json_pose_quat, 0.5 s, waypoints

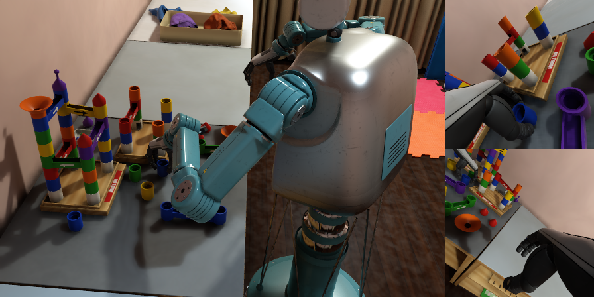R 460 -251 899, 0 0 -100, 87 50 0, 57, tips 15 11 124, 21 82 126, 4 83 126. L 479 245 774, 0 1 -100, -100 -8 0, 35, tips 15 -20 125, 21 -71 126, 4 -68 126. Base. Camera -381 1066 1663, 50 -66 -57, -78 -63 4
{"right": {"position": [0.460, -0.251, 0.899], "rotation": [0.000, 0.502, 0.865, 0.000], "gripper": 0.057, "thumb": [0.015, 0.011, 0.124], "index": [0.021, 0.082, 0.126], "middle": [0.004, 0.083, 0.126]}, "left": {"position": [0.479, 0.245, 0.774], "rotation": [0.002, -0.736, 0.677, 0.001], "gripper": 0.035, "thumb": [0.015, -0.020, 0.125], "index": [0.021, -0.071, 0.126], "middle": [0.004, -0.068, 0.126]}, "base": [0.000, 0.000, 0.000]}

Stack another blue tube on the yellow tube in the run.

{"right": {"thumb": [0.015, 0.010, 0.124]}, "left": {"position": [0.475, 0.242, 0.824], "gripper": 0.016, "thumb": [0.017, -0.036, 0.122], "index": [0.021, -0.060, 0.124], "middle": [0.004, -0.062, 0.124]}}
